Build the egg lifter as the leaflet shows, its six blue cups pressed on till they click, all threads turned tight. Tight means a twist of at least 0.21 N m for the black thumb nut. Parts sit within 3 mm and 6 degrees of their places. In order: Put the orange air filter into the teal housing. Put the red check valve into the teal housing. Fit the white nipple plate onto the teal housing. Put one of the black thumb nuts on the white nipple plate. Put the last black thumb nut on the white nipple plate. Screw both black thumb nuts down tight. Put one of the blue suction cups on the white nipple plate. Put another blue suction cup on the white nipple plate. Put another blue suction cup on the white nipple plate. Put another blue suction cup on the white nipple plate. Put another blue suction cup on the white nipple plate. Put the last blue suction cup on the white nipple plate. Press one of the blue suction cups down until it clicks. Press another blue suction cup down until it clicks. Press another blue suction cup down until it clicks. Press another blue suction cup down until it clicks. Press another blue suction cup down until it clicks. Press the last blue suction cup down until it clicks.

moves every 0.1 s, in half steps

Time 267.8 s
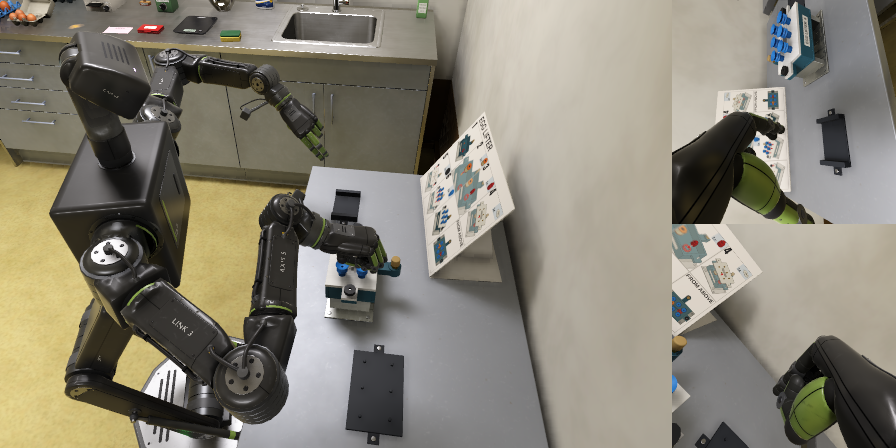C544 R521671393539591484592463513000t521544580i518548625m506543575r490540566l478538560e473648323 L487683521547585525452500588096t515512623i523394624m507394625r490460566l479461559e386644559

R499490469
R498492485
R497496495
hold
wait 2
Rt499500508i499509503m500500504r500500501
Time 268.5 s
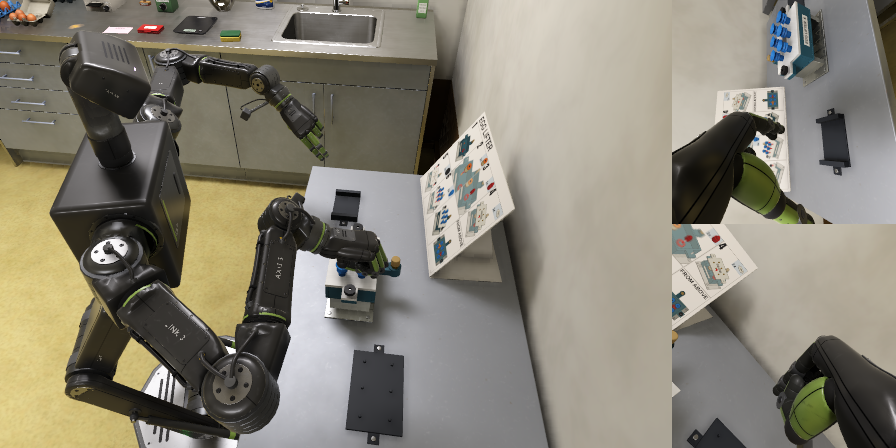C544 R521670390539591483592463513000t521544580i518548625m506543575r490540566l478538560e470648319 L487683521547585525452500588096t515512623i523394624m507394625r490460566l479461559e386644559

Rt498492528i499527504m499504520r500498513l501499505
Rt496469542i501545502m498526542r499510539l500501526
Rt495447533i503544498m499548543r498546553l497525546
Rt496453514i502524497m499556526r498564539l493555539
Rt498475501i503514496m500537508r499553514l494559515
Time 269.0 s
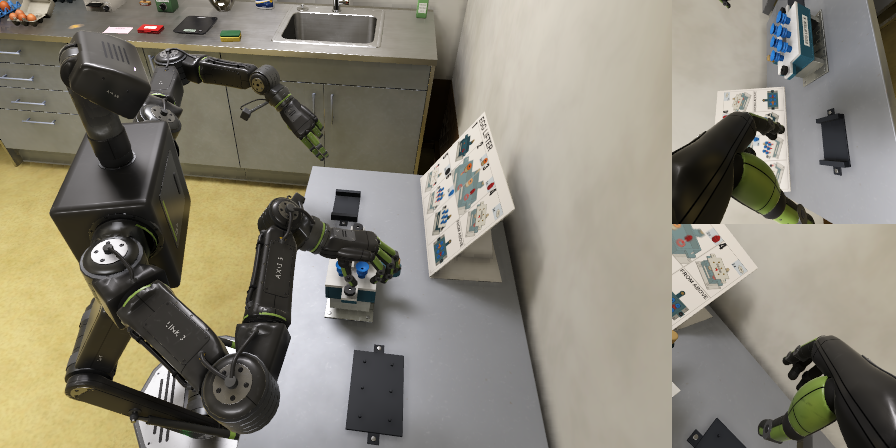C544 R521670390539591483592463513080t516498625i519598626m504588625r488580623l474563608e470648319 L487683521547585525452500588096t515512623i523394624m507394625r490460566l479461559e386644559

Rt499490498m500517500l498540495
Rm500506500r500509498
Ri501501500r500504499l500507496
Ri500499501
Ri500500501l500502499
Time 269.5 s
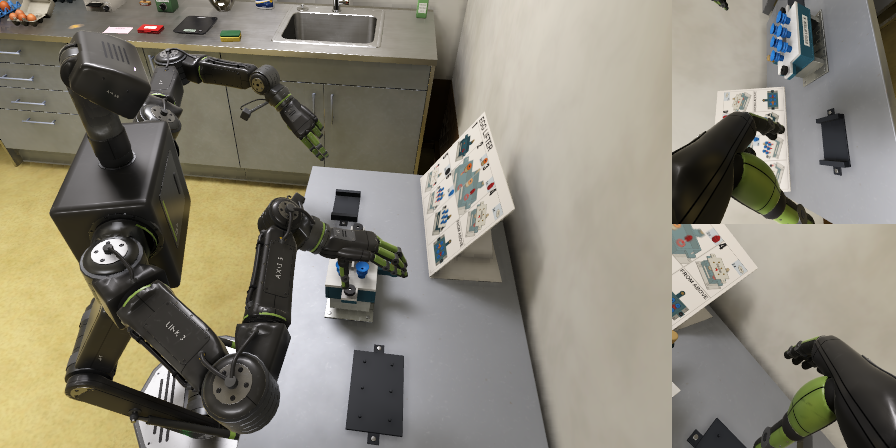C544 R521670390539591483592463513096t515488623i521605624m504606625r488607622l472602604e470648319 L487683521547585525452500588096t515512623i523394624m507394625r490460566l479461559e386644559

Ri500501500
hold
hold
hold
hold
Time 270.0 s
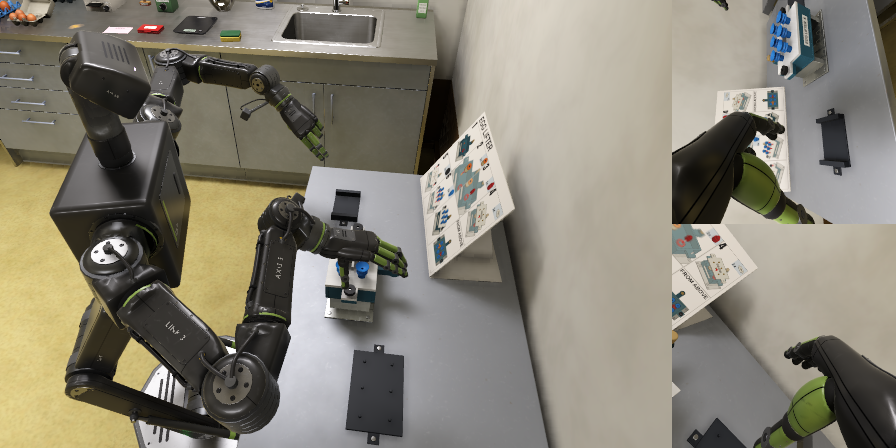C544 R521670390539591483592463513096t515488623i521606624m504606625r488607622l472604602e470648319 L487683522547585525452500588096t515512623i523394624m507394625r490460566l479461559e386644559

hold
hold
hold
hold
hold
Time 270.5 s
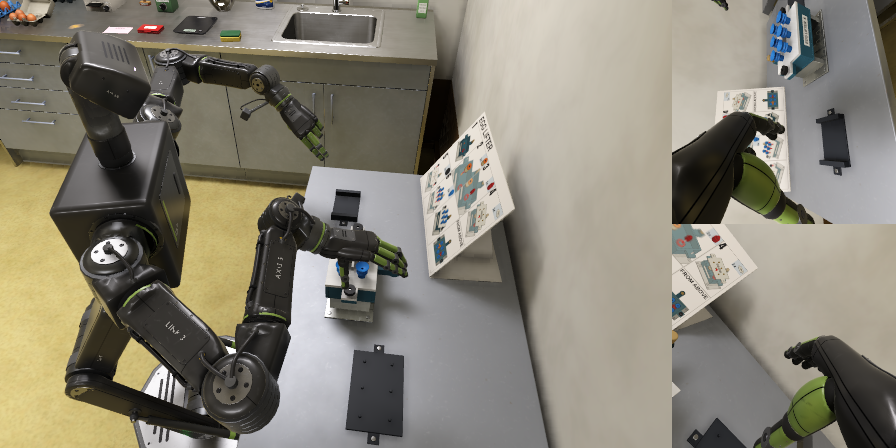C544 R521670390539591483592463513096t515488623i521606624m504606625r488607622l472604602e470648319 L487683521547585525452500588096t515512623i523394624m507394625r490460566l479461559e386644559

done
